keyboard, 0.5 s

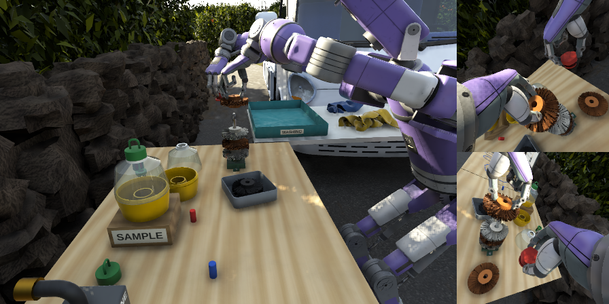R -49 208 1144, 0 100 0, -56 0 -83, 37, tips 16 19 124, 25 71 126, 7 71 125, -10 43 56. L 11 192 993, 0 100 0, 99 0 -14, 35, tips 15 -21 124, 23 -72 125, 5 -71 125, -10 -44 56. Base. Camera 466, -2 38 92, 100 5 0

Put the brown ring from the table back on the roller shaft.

R> x15 L> a2 f30 x15
